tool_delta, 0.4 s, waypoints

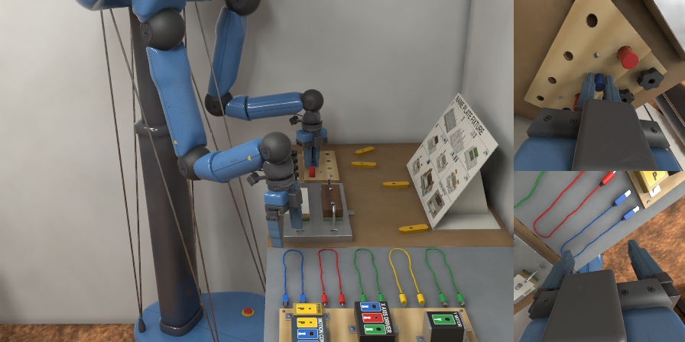R 47 826 1343, 10 99 -10, -49 -4 -87, 94. L 154 926 1948, 0 100 0, -88 0 -47, 18. Base. Camera 964, -1 44 90, 100 3 0

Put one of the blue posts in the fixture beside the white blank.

R500500500 L523528454500500500490
